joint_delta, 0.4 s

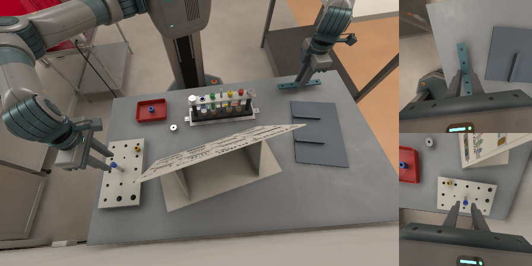R joints 113 46 -112 70 -74 91 -54, 699 -434 132, 0 0 -100, 97 -25 0, 34. L joints 97 55 -95 103 94 -90 -57, 596 348 36, -1 0 -100, 97 -25 -1, 23. Torso joints 573. Camera 992 -161 659, -47 6 -88, 32 94 -10

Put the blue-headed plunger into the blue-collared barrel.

R476507499514489474507500 L500500500500500500500490
